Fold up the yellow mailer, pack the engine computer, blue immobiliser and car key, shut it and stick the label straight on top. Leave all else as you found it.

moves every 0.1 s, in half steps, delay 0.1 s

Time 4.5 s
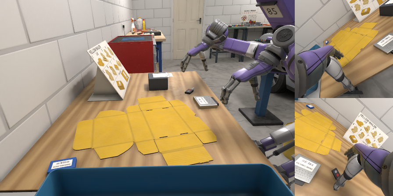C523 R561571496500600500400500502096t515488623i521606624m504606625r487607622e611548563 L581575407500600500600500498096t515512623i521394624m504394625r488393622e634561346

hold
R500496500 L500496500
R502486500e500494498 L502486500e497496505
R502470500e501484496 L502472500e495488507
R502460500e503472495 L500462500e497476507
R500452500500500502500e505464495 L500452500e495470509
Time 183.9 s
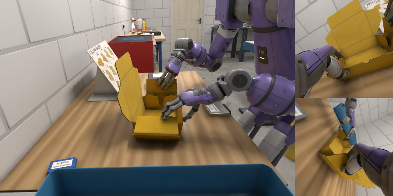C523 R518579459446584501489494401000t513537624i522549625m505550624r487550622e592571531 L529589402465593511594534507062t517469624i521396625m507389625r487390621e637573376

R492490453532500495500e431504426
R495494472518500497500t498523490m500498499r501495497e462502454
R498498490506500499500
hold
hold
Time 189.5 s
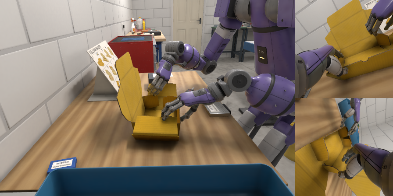C523 R506582453441581500498498400036t515522624i521572625m504572626r488573621e582571523 L529589402466593511594534507053t518460623i521396625m507388624r487389621e637573376

hold
hold
R498504500m500499500
R498518502498496502500t500505500i500496500m500494500r500496500
R499532506496490503500
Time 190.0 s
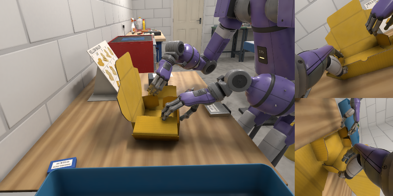C523 R506582453441581500498498400036t515522624i521572625m504572626r488573621e582571523 L529589402466593511594534507051t518457622i521396625m507388624r487388621e637573376

R499540508496486503500t500505500i500496500m500494500r500496500
R499542508499486504500t500504500i500496500m500494500r500496500
R499542508499488504500t500504500i500496500m500494500r500496500
R499540508496488503500t500504500i500496500m500494500r500496500
R501526504t500504500i500496500m500494500r500496500
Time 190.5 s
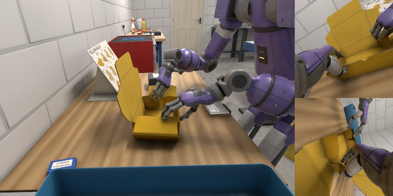C523 R506590455439579493508497400022t515528624i521566625m504563626r488567621e585570528 L529589402466593511594534507051t518457622i521396625m507388624r487388621e637573376

Rt500504500i500496500m500494499r500496500
Rt500504500i500496500m500494499r500496500
Rt500504500i500495500m500495500r500496500
Rt500505500i500495500m500496500r500496500
Rt500505500i500495500r500496500
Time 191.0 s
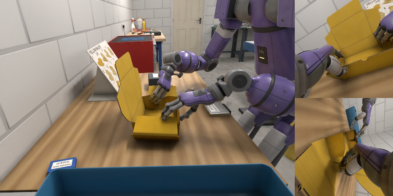C523 R507595455439579489512495401006t515535624i521559625m504553625r488560621e586570530 L529589402466593511594534507051t518457622i521396625m507388624r487388621e637573376

Rt499500500i500495500m500500499r500496500
Ri500495500r500496500
Rt500511496i500496498m500496498r500492500
Rt503528488i499488493m500491496r500493500
Rt506541477i498480488m501487493r501494497
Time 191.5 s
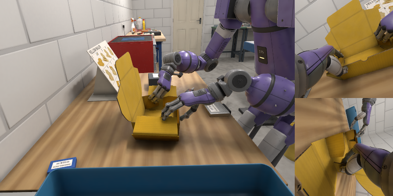C523 R507595455439579489512495401000t515537624i521552625m504552625r487553622e586570530 L529589402466593511594534507051t518457622i521396625m507388624r487388621e637573376

Rt507543474i498478488m501485492r502491496
R498500500500500500500i498478488r502491496
Rr501492496
Ri498477487m499485491r501492496
R498502500500504500500
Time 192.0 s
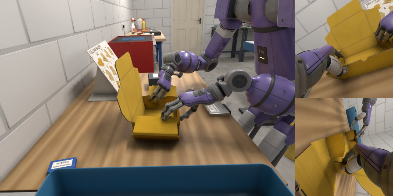C523 R507595455439578489513495401000t516540624i521552624m506552625r488552622e586570530 L529589402466593511594534507051t519457622i521396625m507388624r487388621e637573376

R501504494503514504500e522518476
R504506487505524507500
R507506483506530509500 L500516500
R508508485506530509500 L498520500
R506508489503522508500 L500520502
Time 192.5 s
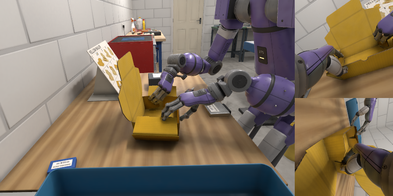C523 R507595453435576500499499400000t515540624i521552624m504552625r487552622e591574523 L529590402466593511594533507050t519457621i521396625m507388624r487388621e637573376

R505508493501514508500 L500520502
R503508495501508506500
R504508497501506506500t506541475i498478488m501485491r502491496 L500516500
R504508497501506506500
R504510497501506506500
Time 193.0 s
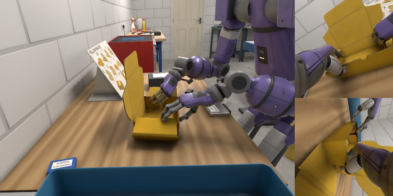C523 R508596452430571509487500401000t515540624i521552624m504552625r487551622e598577516 L529591402466593512594533507048t519455620i521396625m507387624r487388620e637573376

hold
hold
R498500500500500500500
hold
hold
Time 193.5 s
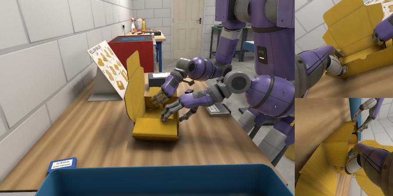C523 R508596451429569511485501401000t515540624i521552624m503552625r488551622e600578514 L529591402467594512594533507048t519455620i521396625m507387624r487388621e637573376

R500502500
hold
Rt503524489i499487494m501491495r500495497 L500514500
Rt500502500i500499500m500499500r500499500 L500518500
Rt500499500i500501500m500501500r500501500 L500522500
Rt500499500i501501500m500502500r500502500
R500492500500502500500t501499499i500502499m500502499r500502500
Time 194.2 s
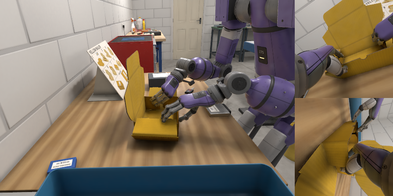C523 R508596451429569511485501401000t514538624i520553625m503553626r488552622e600577515 L529591402466593512594533506048t519454620i521396625m507387624r487388620e637573376

R506470499t501499500i500503500m500502500r501503500
R510450496t501493500i500509501m500509500r501509499
R512444496t500487500i500514501m500514500r500510499
R514446510497500496500t500484500i500517501m501516500r500513500
R520454537496500488500t500489500i500511500m501512500r500512500
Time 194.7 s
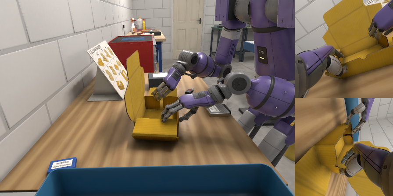C523 R511586451429569512484500401023t515528624i521566625m503565625r488563621e599578514 L529591402466593512594534506048t519454620i521396625m507387624r487387620e638573377

R523466565495498481500r500510500e496486549
R528474584492496475500
R530484592492496475500i500501500
R528494597494498475500e520468582
R527502601494498477500e529464578
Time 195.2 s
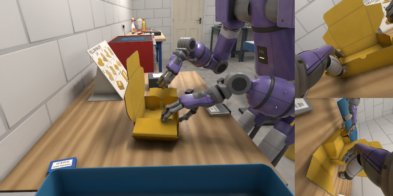C523 R519579470442581505486497401040t515519624i521574625m504574625r488575622e600573528 L529591402465593512594534506048t519454620i521396625m507387624r487387620e638573377

R525512601496500476500e538462573
R523518600496500478500e541460562
R522518598497500480500e541460552
R517514580497500484500
R509508541
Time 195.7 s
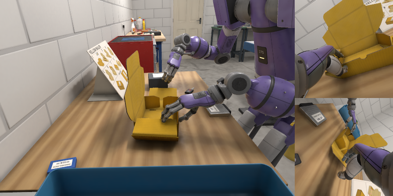C523 R527582496458591501486495401040t515519624i521574625m504574625r488575622e610563546 L529591402466593512594534506048t519454620i521396625m507387624r487387620e638573377

hold
R498502498
hold
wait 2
R496502499
hold
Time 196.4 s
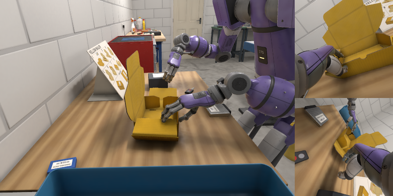C523 R528583499460592501486495401040t515519624i521574625m504574625r488575622e612561548 L529591402466593512594534507047t519454620i521396625m507387624r487387620e638573377

R498502498
hold
hold
R498522500t500498500i500502500m500502500r500502500
R498542500498500498500t500496500i500504500m500504500r500504500
R498550500
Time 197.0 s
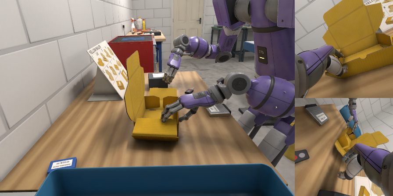C523 R528586499461592501486495401042t515518624i521575625m504576625r488576622e612561548 L529591402466593512594534507047t519454620i521396625m507387624r487387620e638573377

R498550500498500500500
R498550500
R500548498498500500500e513512482
R494530489496500503500
R486512478493500505500
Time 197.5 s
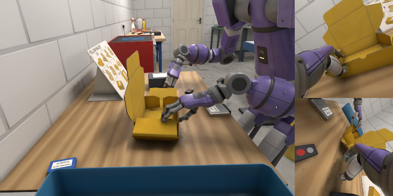C523 R528599499460592499486493401048t515516624i521578625m504578625r488579622e616563544 L529591402466593512594534507047t519454620i521396625m507387624r487387620e638573377

R481504473491500506500
R481504471489500506500
R484502474489502506500m500502500
R484498476489502508500m500503500
R484494476487502508500
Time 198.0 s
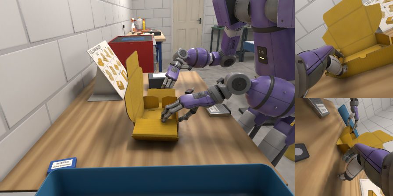C523 R523599493455589490486482403048t515515624i521578625m504577625r488579622e615567540 L529592402465593511594534507047t520453620i521396625m507388624r487387620e638574377

R482494477488502510500
R484496478488502510500
R484494478488502510500m500501501
hold
R495498495
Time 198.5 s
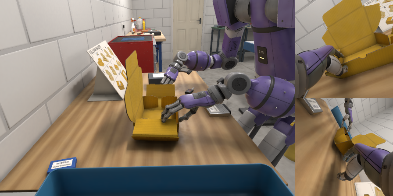C523 R519597487447583481487470406049t515515624i521578625m504579626r488579622e616569535 L529592402465593511594534507047t520454620i521396625m507387624r486387620e638574377

R498500498500500500500m500500499
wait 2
R495502517512496498500
R491504534522494498500
R477504532518496501500m500500501
R464504518511498504500
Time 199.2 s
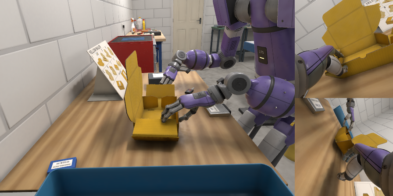C523 R519597489448584484489474404048t515515624i521578625m504579625r488579622e614568538 L529592402465593511594534507047t520454620i521396625m507387624r486387620e638574377

R454502506505500505500e464508492
R455500499501502506500
R468500489493502507500
R482498479485502509500
R489496473481502509500
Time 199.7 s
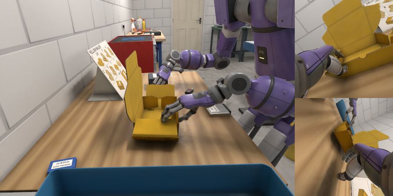C523 R509598492444582488490479403048t515515624i521578625m504578626r488579622e606569537 L529592402465593511594534507047t520454620i521396625m507387624r486387620e638574377

R491492471481502509500m500501499
R494490475483502509500
R496488476485504507500
R498488478485504507500 L500518502
R498486478485502507500m499502500
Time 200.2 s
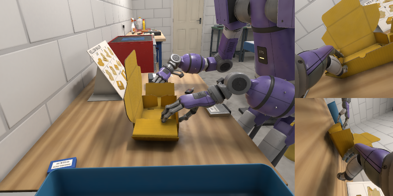C523 R507595485437574477491463408048t515515624i521578625m504578625r488579622e608572531 L529591402465593511594534507047t519453620i521396625m507387624r486387620e638574377

R499488480487502506500
R499488482491502506500
R498492488495502505500
hold
Rm501502501
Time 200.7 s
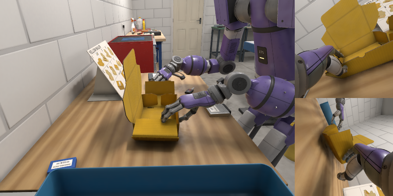C523 R507592481432568471491453412048t515515624i521578625m503578625r488579622e611574527 L529591402465593511594534507047t519454620i521396625m507387624r486387620e638574377

hold
R500502500t500497500i500503500m501506501r500503500
R502504510506498497500t500492500i500509500m500513500r500508500
R503506520510498496500t500487500i500513500m500520499r500513500
R502504526513498496500t500484500i500516500m501526498r500516500
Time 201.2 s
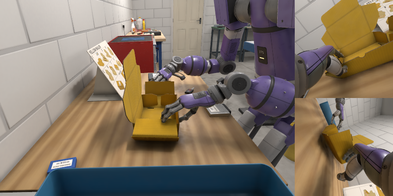C523 R507592481432568471491453412051t515514624i521580625m504579626r488581622e611574527 L529591402465593511594534507047t519454620i521396625m507387624r486387620e638574377

R503500528515498495500t500487500i500512500m501524497r500513500
R503490532517498491500t500492500m501517497
R506476536518496487500
R505458528519494483500m500504499e467476544
R503442516520494476500m500500501e446472543
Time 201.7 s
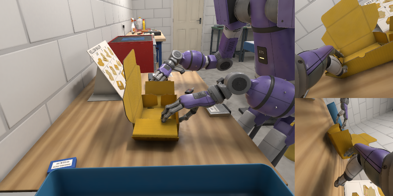C523 R508591489437575479490465407095t515495624i521599625m505609623r488600622e609570536 L529591402465593511594534507047t519454620i521396625m507387624r486387620e638574377

R500432498519498468500m499497501
R501430484516508463500m499495501
R503448471504528465500m499495501
R506470461492550467500m500493501e470518468 Lt497511505
R506486452485562470500e488536443 Lt496514506
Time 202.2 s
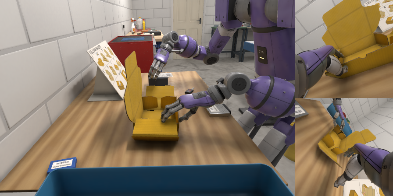C523 R510576490458591492483484403094t515494624i521599625m504606624r488600622e593563544 L528592402465593511594534507048t519454620i521396625m507387624r487387620e638573377

R506490450483566472500e488538431 Lt497513505
R506494450483568472500m500498500e489538423 Lt500503501
R505496455486564474500e489532421 Lt501496499
R503498469489542484500e493520446
Lt501496499
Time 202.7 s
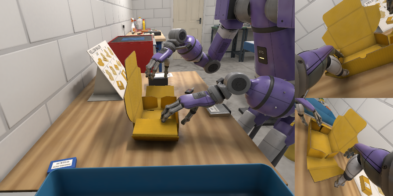C523 R513573478483598497426485435090t515494624i521599625m504599625r488600622e589572526 L528592402465593511594534507060t517466626i521396625m507387624r487387620e637574377

R498502500500502500500
Lm498504501
Lr501510504
L498500498500500500500
hold
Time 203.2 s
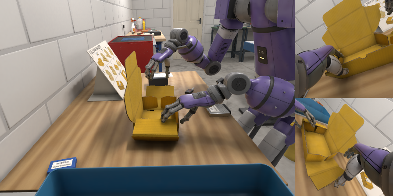C523 R513573476485599496421485441090t515494624i521599625m504599625r488600622e589573524 L528592402465593511594534507056t518463625i521396625m507388624r487387620e637574377

L500504500r501508502
Lr501504501
Lr501503501
R500500500500502500500 Lr501503501
R502504488495520495500
R503510471488546490500
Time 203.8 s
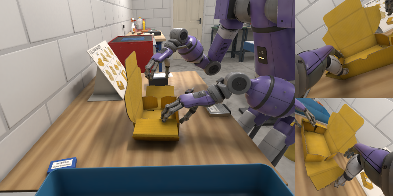C523 R513573476485599496421485441090t515494624i521599625m504599625r488600622e589573524 L528591402464593511593535507055t518462625i521396625m506390625r487391622e638574377

R502516463484564490500 Lr501503501
R500524464485568494500e521516446
R498530464483572497500e513508471
R496534466484570501500e505504481 Lr501502501
R498524474488552502500e501502484
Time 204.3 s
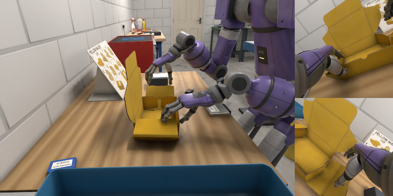C523 R513577467488599490401487491090t515494624i521599625m504599625r488600622e593578510 L528591402464593511593535507055t518462625i521396625m506389625r487390621e638574377

R498510488496524501500e499500492
Re498498498
hold
Lm499502500r502502501
hold
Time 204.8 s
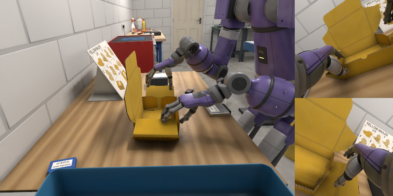C523 R513581464485598488402486515090t515494624i521599625m504599625r488600622e593578508 L528591402464593511593535507055t518462625i521396625m506389625r487390621e638573377

Lr502501500
R500500502
Lm499503501
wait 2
R499528496e505500517 L500508502
R496556490e516500522 L500512502r501501501
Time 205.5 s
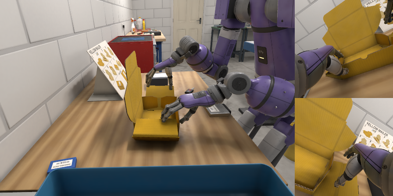C523 R513581464484598488402486515090t515494624i521599625m504599625r488600622e593578508 L528591402464593511593535507055t518462625i521396625m507389625r487389621e638573377

R498564488e522502512 L500514502
R497554480e516502501 L500516500
R497534470e497502494 Lm499502500
R495518458e485500484
R494508454e475498484
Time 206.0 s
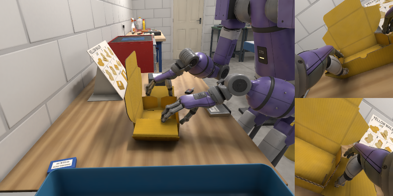C523 R512593459484598489402486515090t515494624i521599625m504599625r488600622e595578510 L528592402463592510593536507055t518462625i521396625m507389624r487387620e639574378

R494506452e467496487 Lr501504501
R495504456500498500500e464496492
R495504456t501500500e462494492
R495502456t502500500e464492490 Lr501505502
R495500456i502501500e472494480 Lm499502501
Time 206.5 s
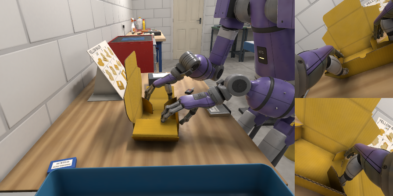C523 R511595447484598489402486514089t513495624i520598625m504599625r488600622e587577507 L528592402463592510593536507055t518462625i521396625m507389624r487386619e639574378

R497500458t503499500e483498470
R498500462 Lr502506503
R498500474t502498500 Lm499502500
R497500496 Lr501507503
R501500530 Lm498501500
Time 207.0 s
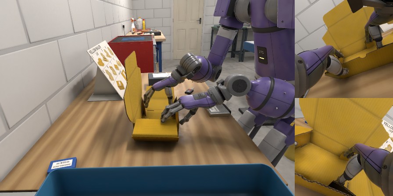C523 R511595439484598488402486514089t515495625i521599626m504599625r488600622e582576501 L528592402463592510593536507055t518462625i521396625m507388624r487386620e639574378

R504498562i500501500
R505496580t500499499
R505494580e518492572
R506482570t499499499e510490561 Lr502507503
R503468556t499500500e501490544
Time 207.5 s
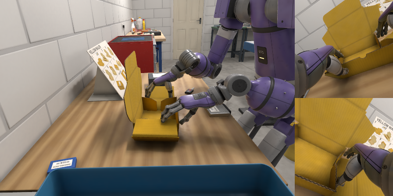C523 R512594453484598488402486514090t516494624i522600626m504599625r488600622e586576513 L528592402463592510593536507056t518462625i521396625m507388624r487386620e639574378

R502448538i499500500e490490524
R500438526e479490510 Lr501508503
R500456512e482494501
hold
hold
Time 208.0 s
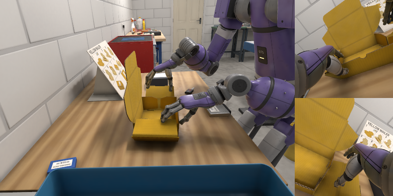C523 R513582463484598488402486514091t516494624i521600626m504599625r488600622e584573520 L528592402463592510593537507056t518462625i521396625m507388624r487387620e639574378

hold
hold
R495486521506492489500t499504500i500498499m500496500r500498500 L500514502
R493474542515482479500t499510500i500492499m500491500r500492500 L500518502
R492472548512474478500t500513500i500489500m500487500r500488500
R493480542507470481500t500512500i500487500m500488500r500489500
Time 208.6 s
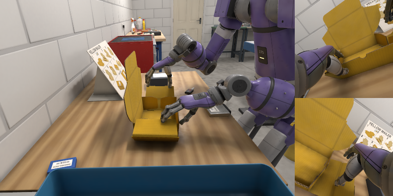C523 R513580466489599491401490510085t515497624i521598625m504596625r488599622e580571522 L528592402463592510593537507056t518462625i521396625m507388624r487386620e639574378

R493490534498466486500t500512500i500487500m500488500r500488500 Lr501509503
R492500526492464491500t500512500i500488500m500489500r500488500
R493504521489464494500t500505500i500498500m500499500r500493500
R493506521487464494500t501519497i500490499m500495499r500494500
R493506521487464494500t500501500i500496500m500497500
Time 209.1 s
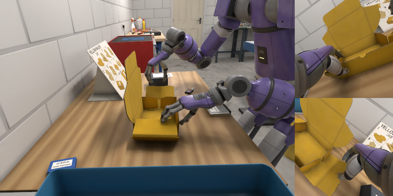C523 R512577476506599491403503477046t515517624i521578625m504577625r488578622e578565533 L528592402462592510593537507056t518462625i521396625m507387624r487386619e639574378

R491506522487462494500t500507499i500494500m500496500
R491506520487462494500t500494501i500502501m500499501 Lr501510504
R493508519487464494500
R493506519487464494500
R493506519487462494500
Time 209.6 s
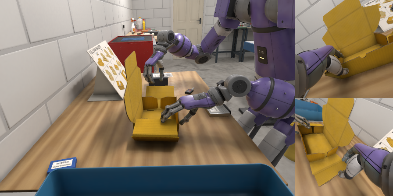C523 R511578481515597483416503446038t515521624i521574626m504574625r488575622e579560542 L528592402462592510593537507056t518462625i521396625m507388624r487386620e639574378

R493506517487462492500
R493506519487464494500
R493508519487464496500
R493508519488464498500 Lr501511504
R495508517490466502500
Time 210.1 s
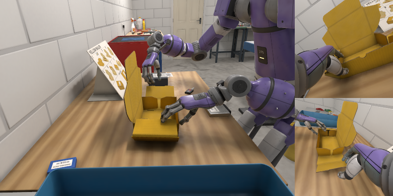C523 R510579485526594478436500423040t515520624i521575626m504574625r488575622e574556544 L528592402462592510593537507056t518462625i521396625m507388624r487386620e639574378

R497508517493470505500
R497508517494474511500
R497510517494476515500
R497510517497480521500
R499512516498482525500 Lr500511504
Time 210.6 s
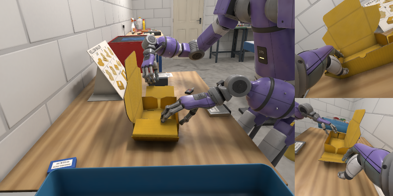C523 R509581490527594478461490409040t515520624i521575626m504574625r488575622e571555543 L528592402462592510593537507056t518462625i521396625m507388624r487386620e639574378

R501512516499486531500
R501512516498488535500
R503514516498490537500
R503516516500490538500
R503516516500490538500 Lr501512504
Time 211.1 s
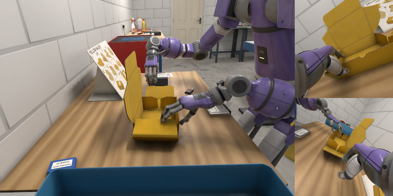C523 R508585495501598479480479404040t515520624i521575626m504574625r488575622e579556546 L528592402462592510593537507056t518462625i521396625m506388624r486386620e639574378

R502516514500492536500
R503522508504498536500
R506526501510504537500
R506528497514506534500
R506530497516506534500e556522485 Lm499501501
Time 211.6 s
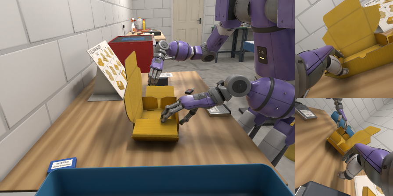C523 R508589498472594481491477403040t515519624i521575626m504574625r488575622e592560548 L528592402462592510593537507056t518462625i521396625m506388624r486386620e639574378

R506532497516506534500
R505530495512506533500 Lm499501500
R501520482502506524500
R497510468490504514500
R494502463483502509500
